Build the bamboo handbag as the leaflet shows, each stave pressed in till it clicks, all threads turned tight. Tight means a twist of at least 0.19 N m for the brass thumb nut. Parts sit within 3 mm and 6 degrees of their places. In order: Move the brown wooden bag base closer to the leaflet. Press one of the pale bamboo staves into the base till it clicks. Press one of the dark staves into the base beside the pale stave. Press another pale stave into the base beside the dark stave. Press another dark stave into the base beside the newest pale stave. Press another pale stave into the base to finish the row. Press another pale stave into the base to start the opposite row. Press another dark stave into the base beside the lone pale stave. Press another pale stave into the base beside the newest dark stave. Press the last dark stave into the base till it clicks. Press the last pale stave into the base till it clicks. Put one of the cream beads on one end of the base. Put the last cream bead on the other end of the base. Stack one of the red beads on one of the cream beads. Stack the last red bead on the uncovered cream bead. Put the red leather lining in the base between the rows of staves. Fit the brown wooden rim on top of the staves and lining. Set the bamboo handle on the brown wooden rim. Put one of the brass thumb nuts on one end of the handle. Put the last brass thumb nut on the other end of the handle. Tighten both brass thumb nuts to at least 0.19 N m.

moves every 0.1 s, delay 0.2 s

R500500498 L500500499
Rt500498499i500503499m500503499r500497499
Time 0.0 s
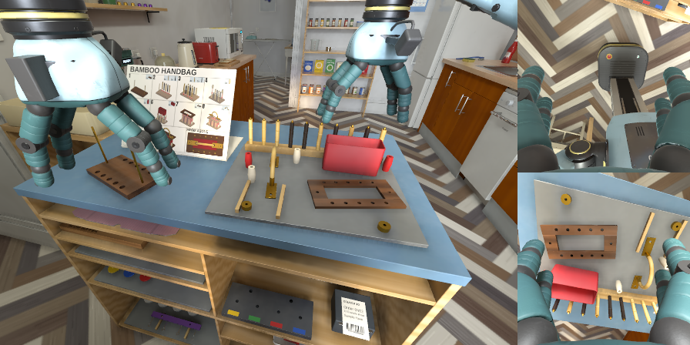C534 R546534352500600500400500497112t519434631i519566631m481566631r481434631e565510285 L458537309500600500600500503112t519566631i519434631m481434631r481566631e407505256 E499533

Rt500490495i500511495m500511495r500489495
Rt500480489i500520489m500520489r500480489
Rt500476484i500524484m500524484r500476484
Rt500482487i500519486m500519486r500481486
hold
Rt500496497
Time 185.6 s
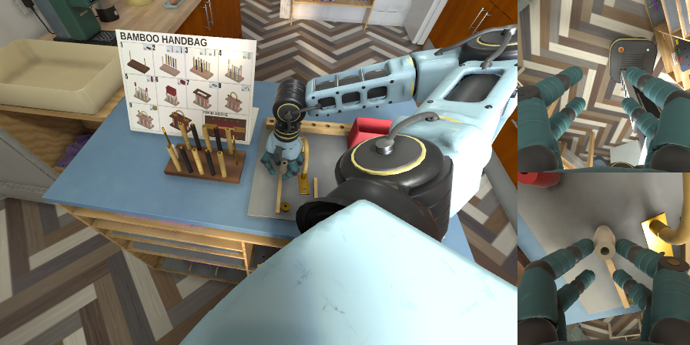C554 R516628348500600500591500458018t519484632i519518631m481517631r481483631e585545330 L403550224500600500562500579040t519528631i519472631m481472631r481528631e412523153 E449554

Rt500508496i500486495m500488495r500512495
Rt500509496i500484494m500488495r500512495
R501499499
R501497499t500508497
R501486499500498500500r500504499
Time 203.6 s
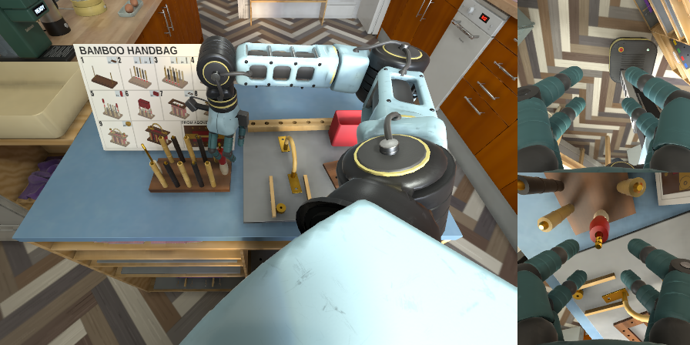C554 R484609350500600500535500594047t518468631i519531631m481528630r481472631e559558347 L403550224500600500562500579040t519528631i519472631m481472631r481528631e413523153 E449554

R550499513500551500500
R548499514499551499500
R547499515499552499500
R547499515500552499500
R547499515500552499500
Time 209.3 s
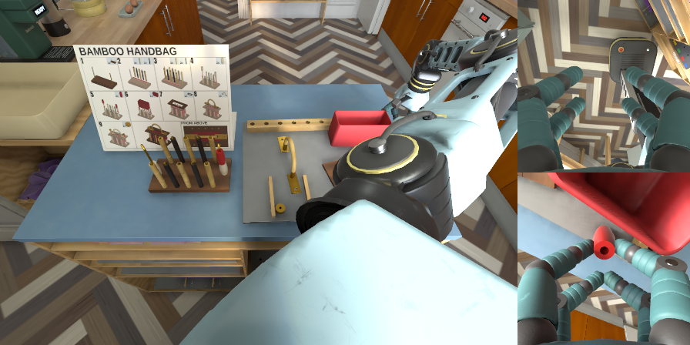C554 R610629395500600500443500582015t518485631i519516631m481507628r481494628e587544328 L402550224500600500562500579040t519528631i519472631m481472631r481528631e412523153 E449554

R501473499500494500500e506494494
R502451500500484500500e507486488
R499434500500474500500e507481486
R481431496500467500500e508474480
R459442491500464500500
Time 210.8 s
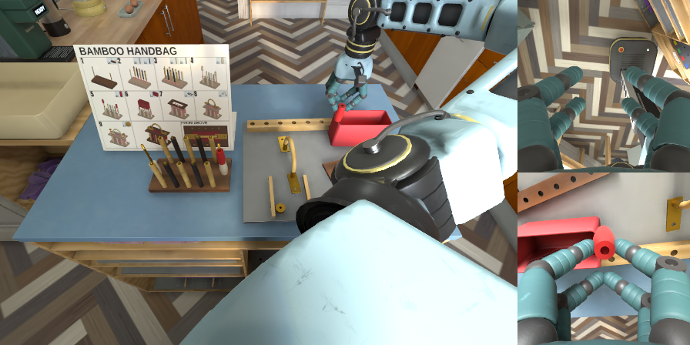C554 R556599383502600500400502506015t518485631i519516631m481506628r481494628e591528317 L403550224500600500562500579040t519528631i519472631m481472631r481528631e412523153 E449554

R415497480499475501500e478532540
R416497480499474501500e470541544
R416496480500474501500
R417496480500474501500
R417494480500474501500
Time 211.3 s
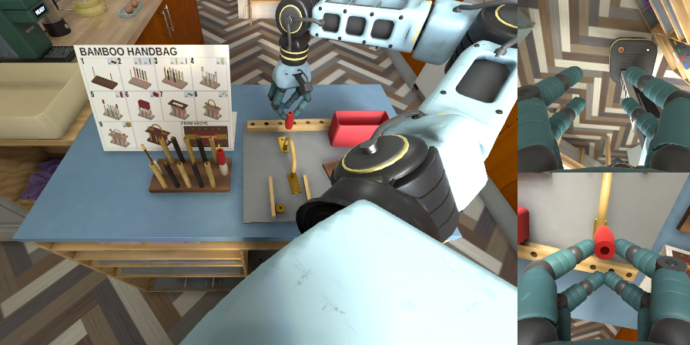C554 R516599373501600500406501465015t518485631i519516631m481506628r481494628e582539332 L403550224500600500562500579040t519528631i519472631m481472631r481528631e412523153 E449554

R416494480500473501500
R416493479500472501500e419537525
R416492478500472501500e420514518
R416491478500472501500e422490513
R417490479501472501500e424477507
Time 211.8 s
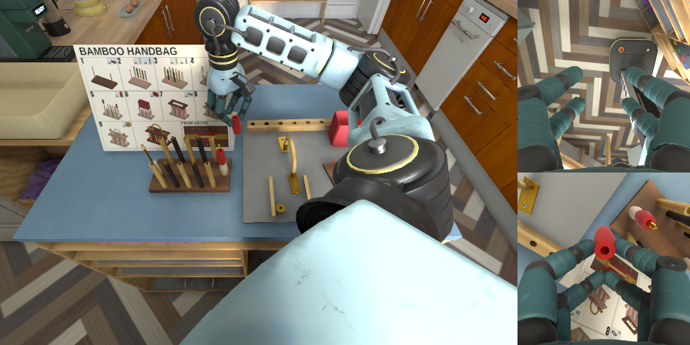C555 R483597365501600499425500434015t518485631i519516631m481506628r481494628e554563348 L403550224500600500562500579040t519528631i519472631m481472631r481528631e412523153 E449554

R417490480501473501500e424474499
R419491480501474502500
R422494480501478502500
R428497481501481502500
R444499485501487501500
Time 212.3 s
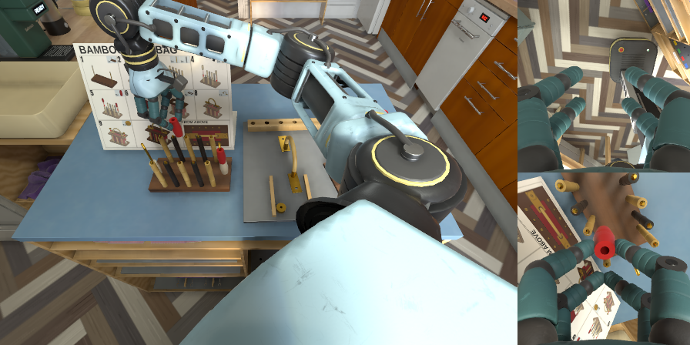C554 R443592355501600499462499408015t518485631i519516631m481506628r481494628e520556349 L403549224500600500562500579040t519528631i519472631m481472631r481528631e413523153 E449554

R462500489501492501500
R481500494
R493500498
hold
R502500501501500501500
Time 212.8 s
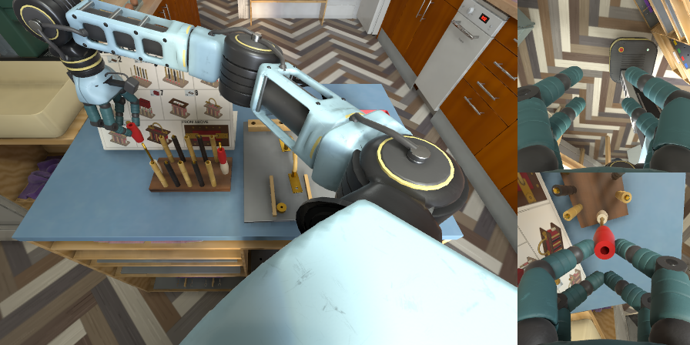C554 R424591349501600499477500403015t518485631i519516631m481506628r481494628e498552340 L403549224500600500562500579040t519528631i519472631m481472631r481528631e413523153 E449554

hold
hold
R502503502498500500500
R502507503497500500500
R502510503
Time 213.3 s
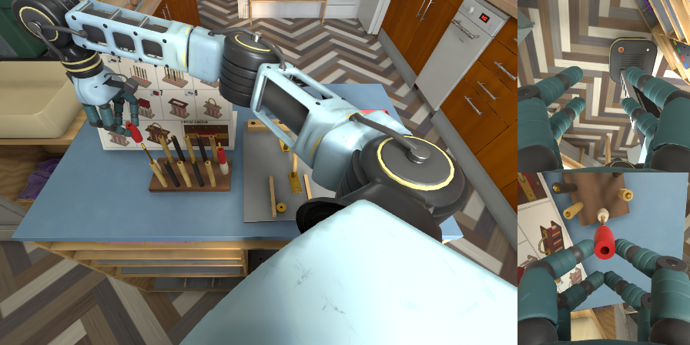C554 R423592349500600500477500403015t518485631i519516631m481506628r481494628e498552339 L403549224500600500562500579040t519528631i519472631m481472631r481528631e413523153 E449554

R502511502
R502510501
R502509500
R501506499
hold
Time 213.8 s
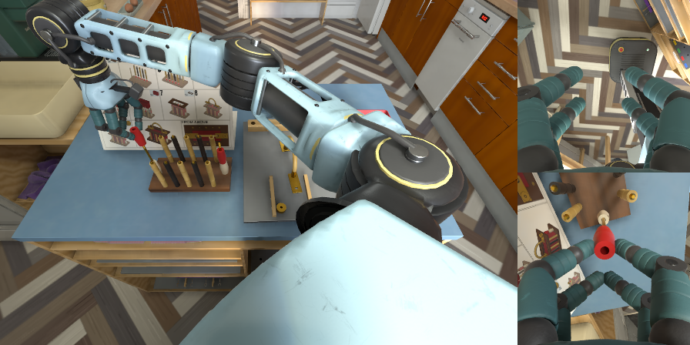C554 R424596351501600498477498403015t518485631i519516631m481506628r481494628e498554339 L403549224500600500562500579040t519528631i519472631m481472631r481528631e413523153 E449554

hold
hold
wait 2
R503500500
R504500501
hold
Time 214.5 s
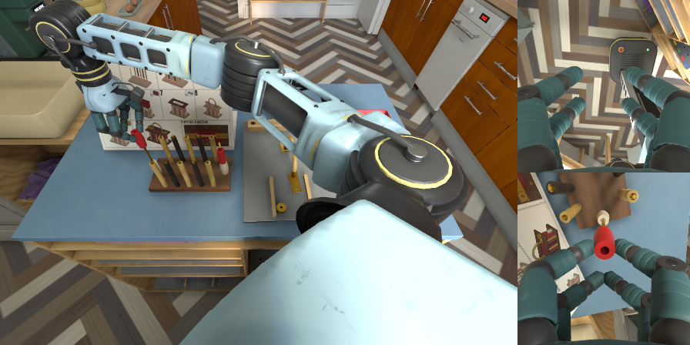C554 R423597350501600498477498403015t518485631i519516631m481506628r481494628e498555340 L403549224500600500562500579040t519528631i519472631m481472631r481528631e413523153 E449554

hold
hold
R502507500
R502515500
R502525500
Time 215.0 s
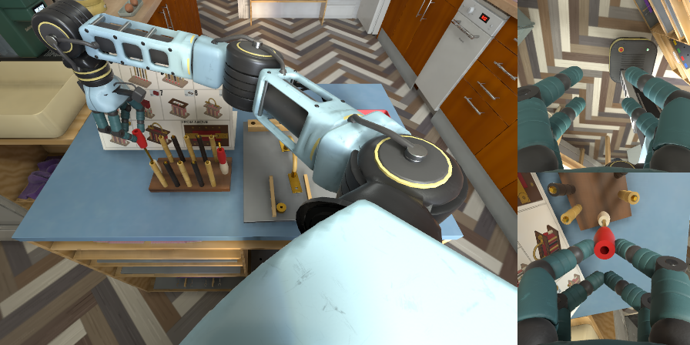C554 R424598351501600498477498403015t518485631i519516631m481506628r481494628e499555340 L403549224500600500562500579040t519528631i519472631m481472631r481528631e413523153 E449554

R501530500
R501531500
R502527500
R502520500t500509497i500483493
R502513500
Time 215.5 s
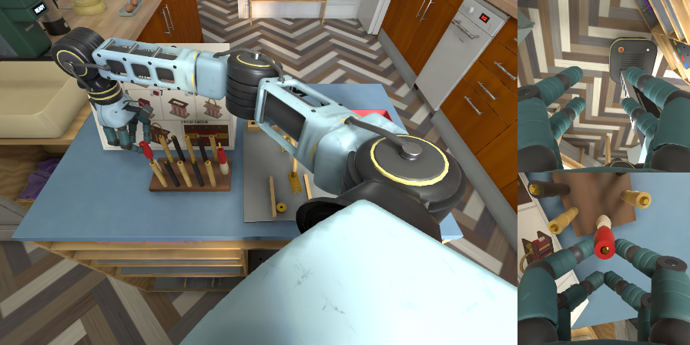C554 R424608351501600498477498403015t518485631i519516631m481506628r481494628e499559340 L403549224500600500562500579040t519528631i519472631m481472631r481528631e413523153 E449554

hold
hold
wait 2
R502499500501500500500t500504499i500491497m500497499r500503499
R502498500502500499500t500501500i500501500m500501500r500501500
Rt500498500i500502500m500502500r500498500
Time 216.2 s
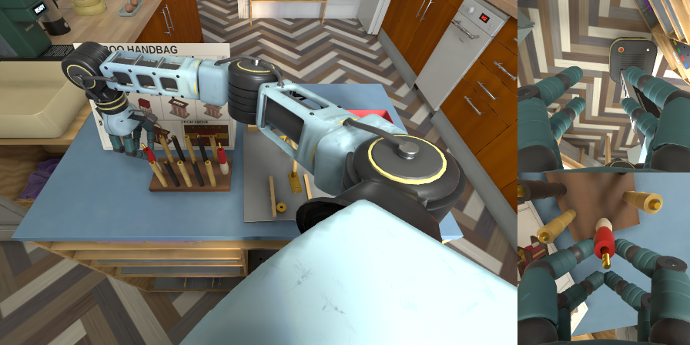C554 R424614351501600498477498403015t518485631i519516631m481506628r481494628e500562340 L403549224500600500562500579040t519528631i519472631m481472631r481528631e413523153 E449554

R502496500t500496500i500504500m500504500r500496500
R502487500t500489500i500509500m500513501r500486501
R504476499500499501500t500478500i500521499m500526502r500473502
R518462498500497501500t500470500i500530500m500536503r500463503
R536455496500496500500t500473500i500527500m500534502r500466502
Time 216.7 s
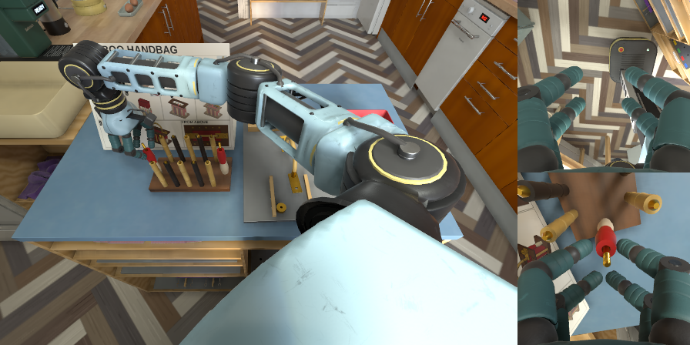C554 R424612351502600500477500403025t518480631i519522631m481512629r481489629e499561340 L403549224500600500562500579040t519528631i519472631m481472631r481528631e413523153 E449554

R560466495500496500500m500523500r500477500
R577483494499496500500i500508499m500512499r500488499
R588499493499496499500
R590504493499496499500
R590506495499496498500
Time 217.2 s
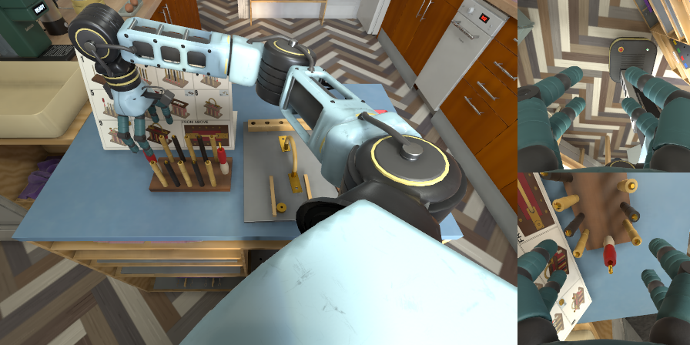C554 R441598350500600501481501402090t518447631i519553632m481551631r481448632e517558348 L403549224500600500562500579040t519528631i519472631m481472631r481528631e413523153 E449554

R590506498498496498500m500501500
R589506502498496498500
R590506505
R589505509499497499500
R589505513499496499500
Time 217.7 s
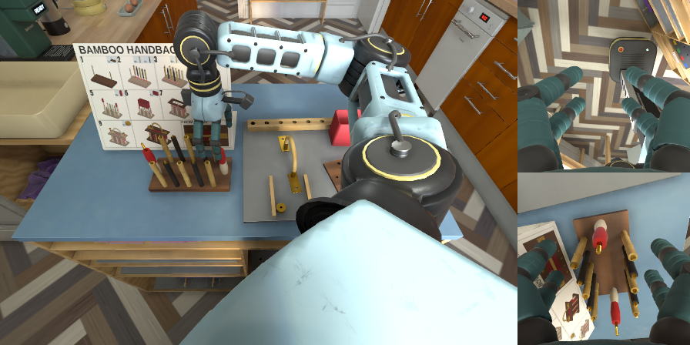C554 R479600349499600501487500401092t518446631i519554631m481554631r481447631e556556348 L403549224500600500562500579040t519528631i519472631m481472631r481528631e412523153 E449554

R587505518499496499500
R586505522499496499500
R584505526500497499500
R583505529500497499500e529482453
R582505533500497499500e520489463
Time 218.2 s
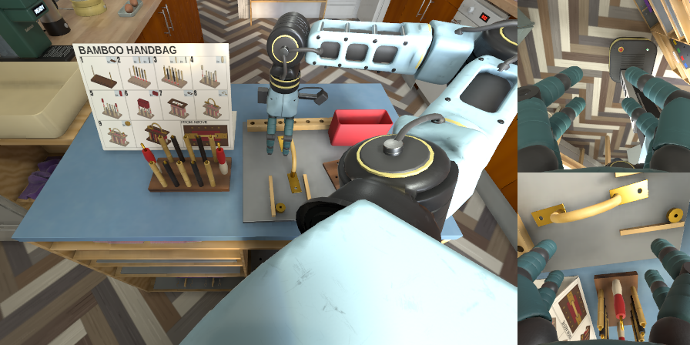C554 R517603357499600499493499400092t518446631i519554631m481554631r481447631e587543327 L403549224500600500562500579040t519528631i519472631m481472631r481528631e412523153 E449554

R581505537501496499500e513495474
R579506540501496499500e507498485
R578505541501497499500e503501494
R574505541501497499500e499503503
R568506538501497499500e497507509
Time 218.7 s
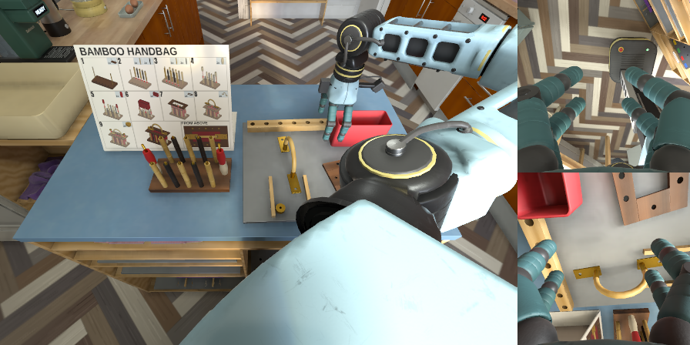C554 R549606370499600499498499400092t518446631i519554631m481554631r481447631e597539312 L403550224500600500562500579040t519528631i519472631m481472631r481528631e412523153 E449554

R550510528
R530514516
R513512507
hold
hold
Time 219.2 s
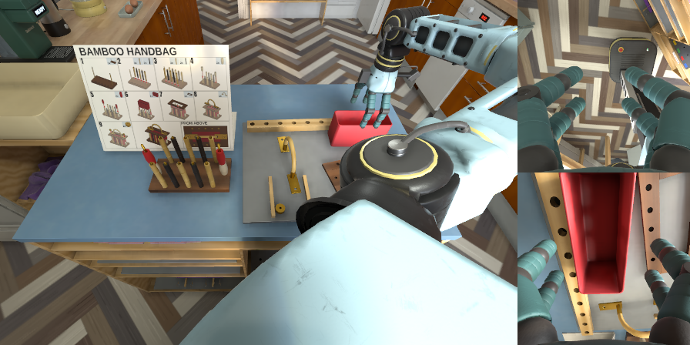C554 R577609387499600499502499400092t518446631i519554631m481554631r481447631e596541314 L402550224500600500562500579040t519528631i519472631m481472631r481528631e412523153 E449554

hold
hold
hold
hold
R499499498
R498499498
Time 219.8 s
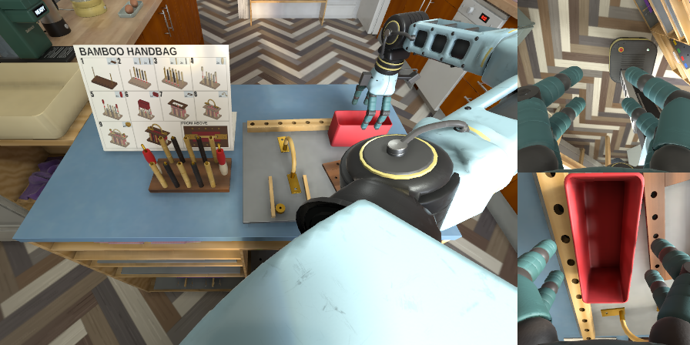C554 R579612388500600500502500400092t518446631i519554631m481554631r481447631e595541315 L402550224500600500562500579040t519528631i519472631m481472631r481528631e412523153 E449554

hold
hold
hold
R500506498t500505500i500494500m500494500r500506500
R500512498500501500500t500511500i500488500m500488500r500512500
R500515498t500511500i500488500m500488500r500512500
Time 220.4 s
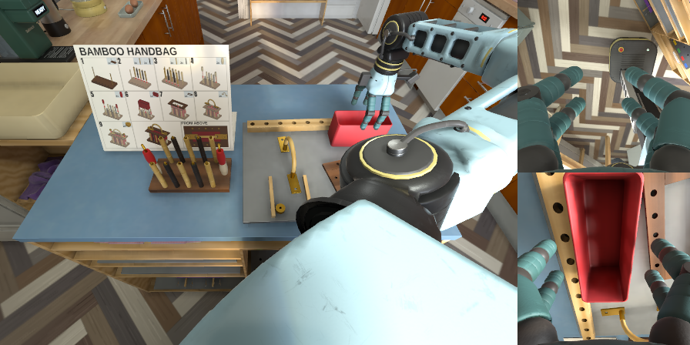C554 R578612388500600500502500400092t518446631i519554631m481554631r481447631e595541315 L403550224500600500562500579040t519528631i519472631m481472631r481528631e412523153 E449554

R501513499t500511500i500489500m500489500r500511500
Rt500502500i500495500m500496500r500504500
Rt500507499i500489499m500489499r500511499
R500500498t500511499i500482498m500481498r500518498
Rt500513498i500479497m500479497r500521497
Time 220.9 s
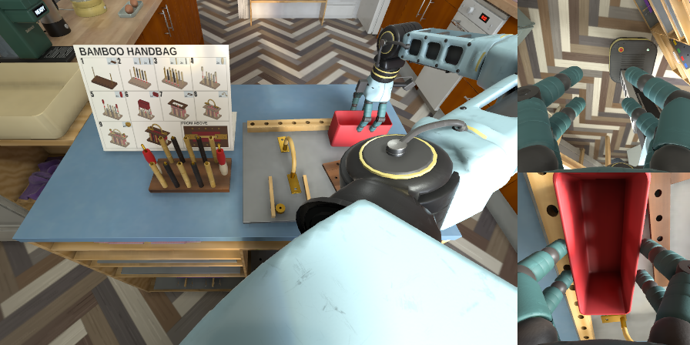C554 R578617388500600499501499400066t518459631i519541631m481541631r481459631e595542316 L402550224500600500562500579040t519528631i519472631m481472631r481528631e412523153 E449554

hold
Rt500512499
hold
R500498499
R500488499501500500500
R499475499
R493454497
R484438495e502493493
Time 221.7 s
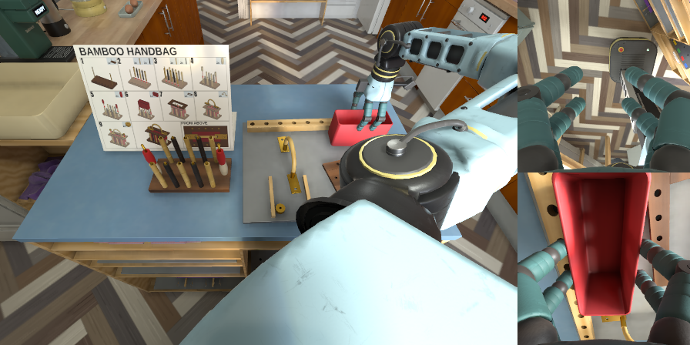C555 R578615388500600500501500400062t518460631i519539631m481539631r481461631e595541316 L402550224500600500562500579040t519528631i519472631m481472631r481528631e412523153 E449554

R468434492
R452441489
R436457487
R427473485500499500500
R421485484e485507528
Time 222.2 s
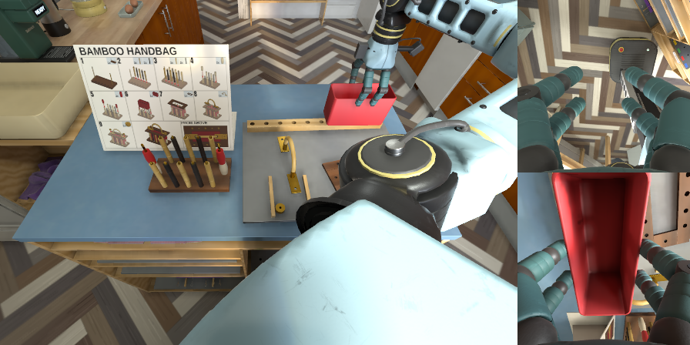C554 R566591385500600501501501400062t518460631i519539631m481539631r481461631e595538314 L402550224500600500562500579040t519528631i519472631m481472631r481528631e412523153 E449554

R419492483
R418495483
R418496483
R418496483499499501500
R418496483
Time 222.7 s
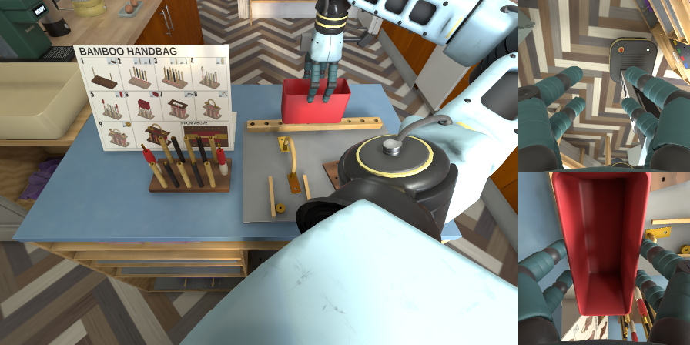C554 R532585378501600501502501400062t518460631i519539631m481539631r481461631e589540325 L403550224500600500562500579040t519528631i519472631m481472631r481528631e412523153 E449554

R419497483
R419497483
R419496483e429525534
R419496482e428515526
R419496482e430502518
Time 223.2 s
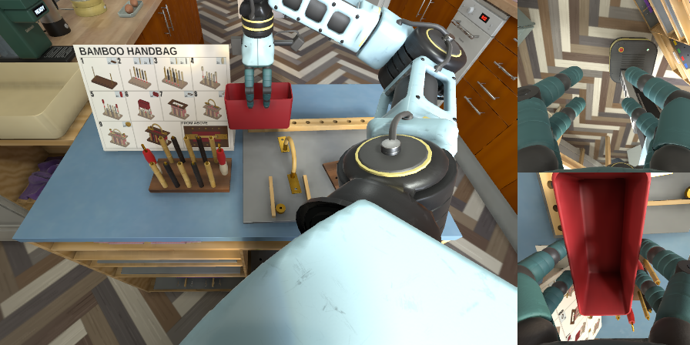C555 R497584371501600500502500400062t518460631i519539631m481539631r481461631e567552344 L403550224500600500562500579040t519528631i519472631m481472631r481528631e412523153 E449554

R420496482501499501500e431488512
R424496483e435481506
R432498486e441479500 Le500500502
R452504490e461484497
R473510495
